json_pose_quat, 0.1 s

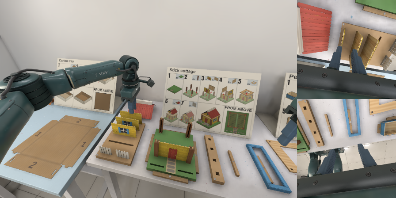R 405 -312 200, 0 0 -100, 4 -100 0, 55. L 551 191 117, 0 -1 -100, -100 2 0, 24. Base. Camera 117 19 461, 83 18 -53, 22 -98 0
{"right": {"position": [0.405, -0.312, 0.200], "rotation": [0.001, 1.000, 0.018, -0.001], "gripper": 0.055}, "left": {"position": [0.551, 0.191, 0.117], "rotation": [0.004, 0.701, -0.713, 0.000], "gripper": 0.024}, "base": [0.000, 0.000, 0.000]}

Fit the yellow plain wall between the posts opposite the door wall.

{"left": {"position": [0.564, 0.210, 0.114], "rotation": [0.000, 0.701, -0.713, 0.000]}}
